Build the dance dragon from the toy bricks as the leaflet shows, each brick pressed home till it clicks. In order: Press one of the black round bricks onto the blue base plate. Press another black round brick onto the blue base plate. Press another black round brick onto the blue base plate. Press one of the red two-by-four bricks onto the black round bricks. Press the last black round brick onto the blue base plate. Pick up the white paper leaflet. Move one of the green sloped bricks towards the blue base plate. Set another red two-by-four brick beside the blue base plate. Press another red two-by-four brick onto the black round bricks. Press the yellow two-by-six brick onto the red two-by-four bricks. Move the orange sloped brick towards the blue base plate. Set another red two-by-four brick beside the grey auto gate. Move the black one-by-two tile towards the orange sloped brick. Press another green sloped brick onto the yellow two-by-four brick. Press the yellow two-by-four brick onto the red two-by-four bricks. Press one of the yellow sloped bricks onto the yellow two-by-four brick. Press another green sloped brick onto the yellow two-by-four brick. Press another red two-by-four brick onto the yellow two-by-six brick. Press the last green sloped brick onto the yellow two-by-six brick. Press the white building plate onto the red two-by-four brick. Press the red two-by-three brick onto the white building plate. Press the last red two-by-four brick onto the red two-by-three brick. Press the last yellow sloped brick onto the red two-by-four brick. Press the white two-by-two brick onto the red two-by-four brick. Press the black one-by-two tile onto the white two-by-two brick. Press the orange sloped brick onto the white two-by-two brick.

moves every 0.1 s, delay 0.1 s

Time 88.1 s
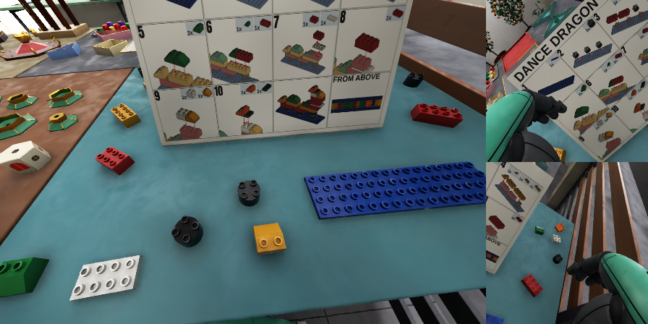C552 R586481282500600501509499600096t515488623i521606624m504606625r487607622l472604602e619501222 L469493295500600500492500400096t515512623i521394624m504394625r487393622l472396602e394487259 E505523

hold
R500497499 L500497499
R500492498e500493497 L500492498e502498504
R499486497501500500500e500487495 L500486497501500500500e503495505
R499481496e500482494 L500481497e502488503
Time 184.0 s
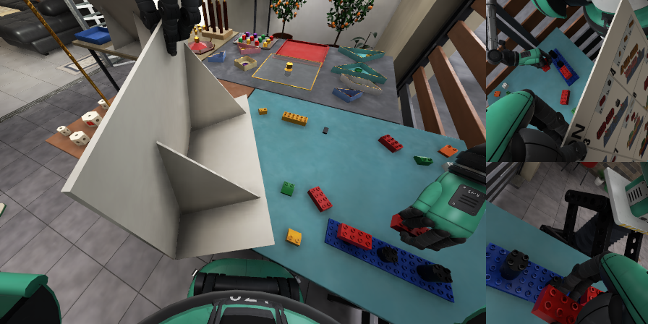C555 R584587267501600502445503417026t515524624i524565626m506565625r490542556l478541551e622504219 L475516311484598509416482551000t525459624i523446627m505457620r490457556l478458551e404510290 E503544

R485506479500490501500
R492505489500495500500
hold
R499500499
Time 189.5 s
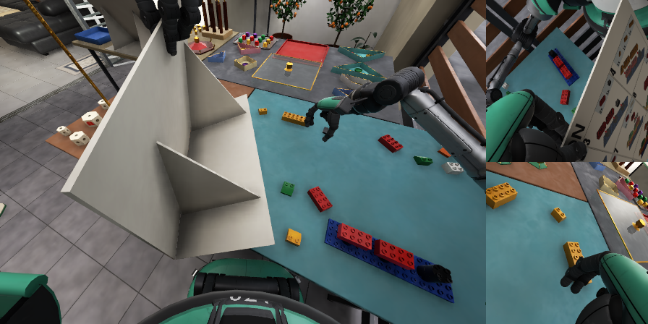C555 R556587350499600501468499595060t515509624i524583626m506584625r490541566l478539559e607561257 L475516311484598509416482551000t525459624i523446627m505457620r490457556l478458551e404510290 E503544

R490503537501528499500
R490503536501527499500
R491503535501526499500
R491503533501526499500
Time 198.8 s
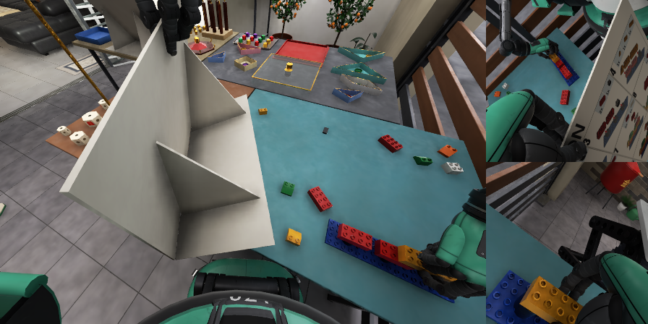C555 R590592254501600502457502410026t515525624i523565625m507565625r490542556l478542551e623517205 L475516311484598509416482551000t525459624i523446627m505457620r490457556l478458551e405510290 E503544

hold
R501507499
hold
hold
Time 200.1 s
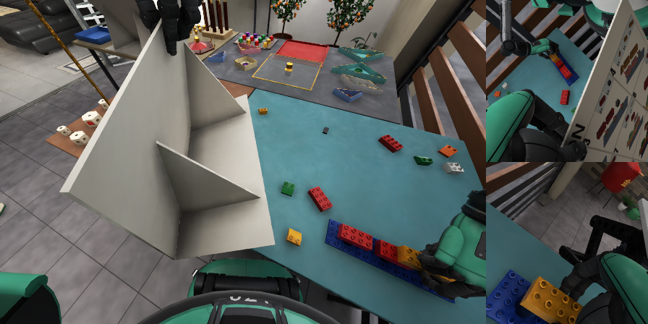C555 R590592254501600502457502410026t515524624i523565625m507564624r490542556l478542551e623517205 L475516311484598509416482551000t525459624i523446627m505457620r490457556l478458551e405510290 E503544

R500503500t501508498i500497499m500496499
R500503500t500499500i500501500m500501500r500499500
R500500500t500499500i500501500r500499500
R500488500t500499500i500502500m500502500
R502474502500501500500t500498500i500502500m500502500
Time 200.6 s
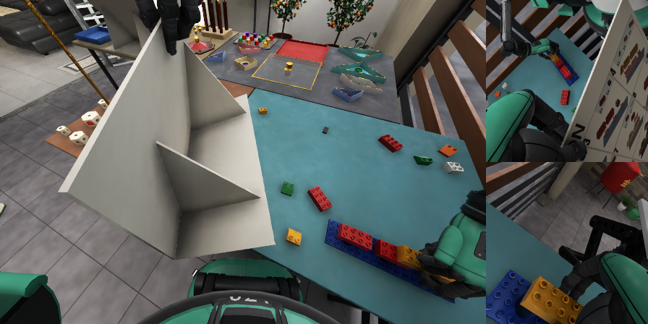C555 R589592254501600502457502410030t515521624i523567625m507566624r490542556l478542551e622517204 L475516311484598509416482551000t525459624i523446627m505457620r490457556l478458551e404510290 E503544

R509470512500508500500t500495500i500506500m500506500r500500501l500499501
R517474524500517501500t500491500i500511501m500512501r500499504
R524485533501523502500t500489500i500514501m500515501l500499504
R527494537502525502500r500499507l501497505
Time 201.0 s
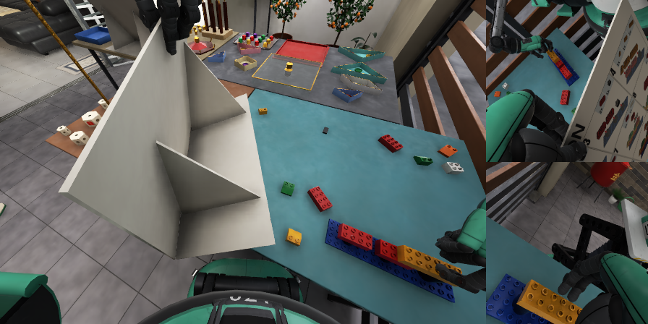C555 R594581260500600502443502418046t515515624i523576626m507576625r491541558l478541552e623517205 L475516311484598509416482551000t525459624i523446627m505457620r490457556l478458551e404510290 E503544

R528500537502526501500t500496500i500506500l501499506
R527501537502527501500t500499500r500500504
R527502537502527501500l500501503
R528503539503527501500r500500502l500500502
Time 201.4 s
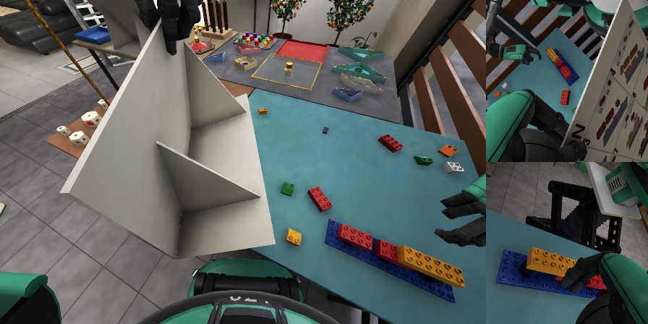C555 R605580276498600504417501444060t515509624i523584626m507584625r491540564l479539558e624520211 L475516311484598509416482551000t525459624i523446627m505457620r490457556l478458551e404510290 E503544

R529504540503528500500
R530504541503529500500
R531504542503531500500
R532504544503531500500
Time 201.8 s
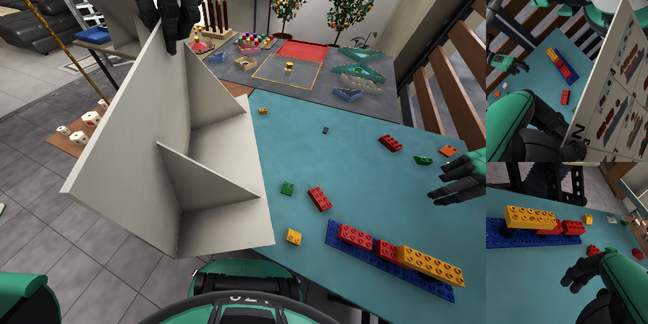C555 R618582292499600508402500482060t515509624i523584626m507584625r491540566l478539560e625524218 L475516311484598509416482551000t525459624i523446627m505457620r490457556l478458551e404510290 E503544

R532505545503532499500
R532505546504532498500
R533505546504533498500
R533504547504533498500
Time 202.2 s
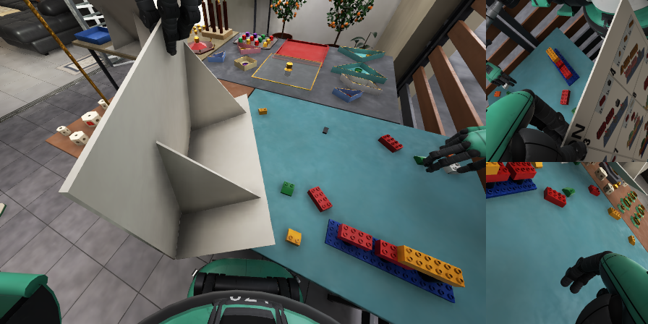C555 R631583311503599511404500527060t515509624i523584626m507584625r491540566l478539560e625528227 L475516311484598509416482551000t525459624i523446627m505457620r490457556l478458551e404510290 E503544

R533505547503533498500
R533505547503533497500
R532506546503532497500e494507527
R530508543503530497500e492505527
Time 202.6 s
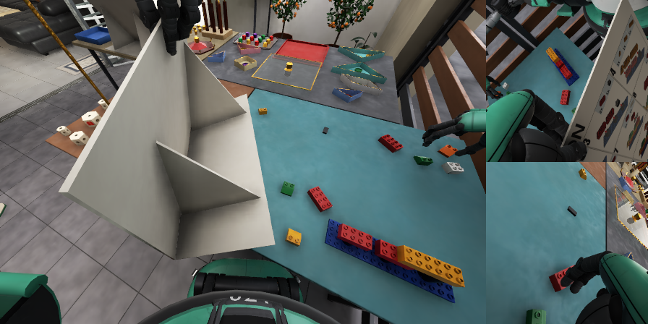C555 R645585330510599511426500567060t515509624i523584626m507584625r491540566l478539560e623533239 L475516311484598509416482551000t525459624i523446627m505457620r490457556l478458551e404510290 E503544

R524509535503524497500
R516511524502517497500
R509507512501509498500
hold
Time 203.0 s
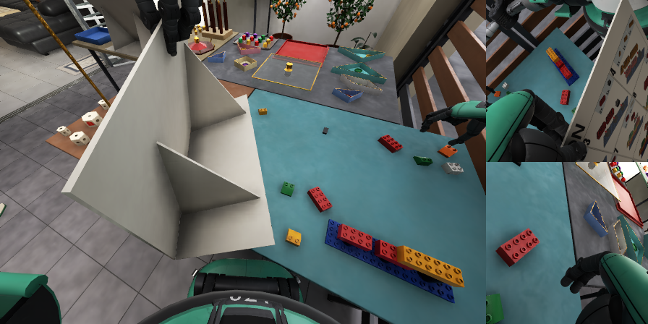C555 R654590343515598510450499587060t515509624i523584626m507584625r491540566l478539560e621535247 L475516311484598509416482551000t525459624i523446627m505457620r490457556l478458551e404510290 E503544

R501499501501501499500
hold
hold
hold
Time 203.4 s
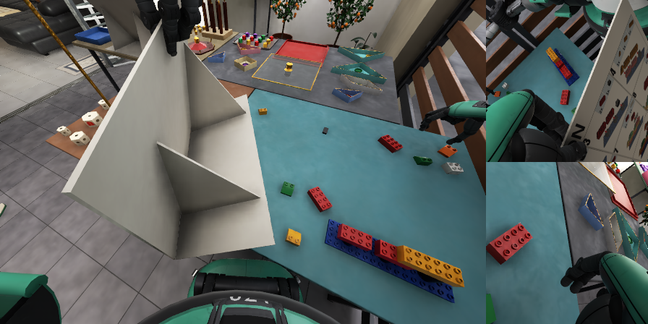C555 R655590343516598510451499587060t515509624i523584626m507584625r491540566l478539560e621535247 L475516311484598509416482551000t525459624i523446627m505457620r490457556l478458551e404510290 E503544

L498499500 B499499500
L496499501 B498496500
L494499502 B497493500
L493498503 B497491500
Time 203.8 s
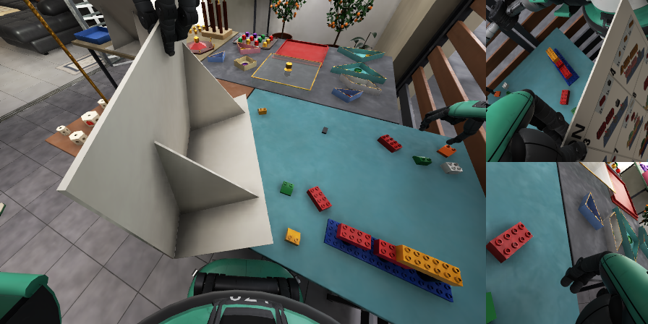C555 R655590343516598510451499587060t515509624i523584626m507584625r491540566l478539560e621535247 L474516312485598509416482551000t525459624i523446627m505457620r490457556l478458551e404511290 E503544

L490498505 B496489500
L488499506 B495487500
L487499506 B494486500
L487499505 B494486500
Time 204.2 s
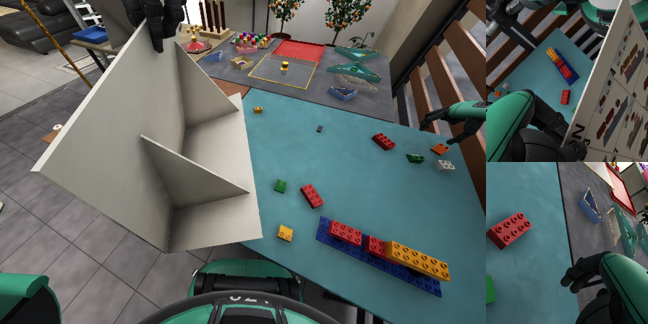C555 R655590343516598510451499587060t515509624i523584626m507584625r491540566l478539560e621535247 L469516315484598509416482551000t525459624i523446627m505457620r490457556l478458551e402512289 E503544

L487499505 B494486500
L487499506 B494487500
L488499505 B495488500
L490499504 B496490500
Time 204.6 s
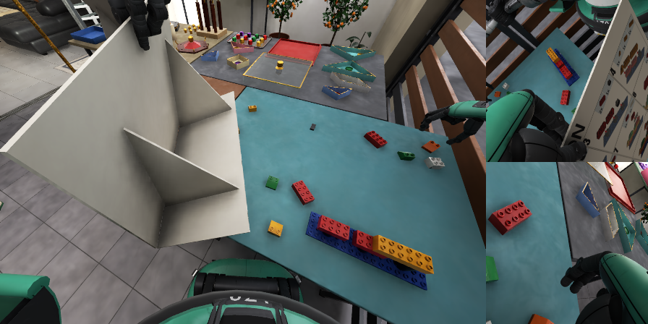C555 R655590343516598510451499587060t515509624i523584626m507584625r491540566l478539560e621535247 L463516317484598509416482551000t525459624i523446627m505457620r490457556l478458551e400512288 E503544

L493499503 B497493500
L496499502 B498496500
hold
hold
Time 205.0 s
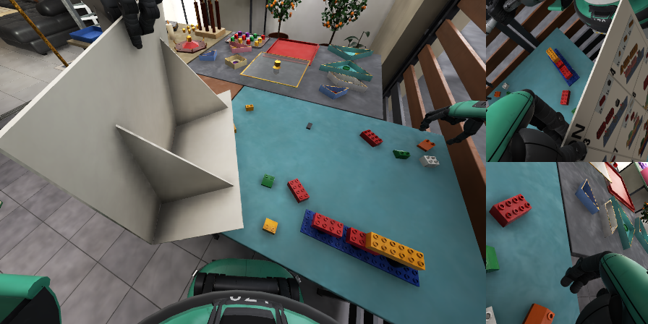C555 R655590343516598510451499587060t515509624i523584626m507584625r491540566l478539560e621535247 L462516318484598509416482551000t525459624i523446627m505457620r490457556l478458551e399513288 E503544

hold
hold
L500498499
hold
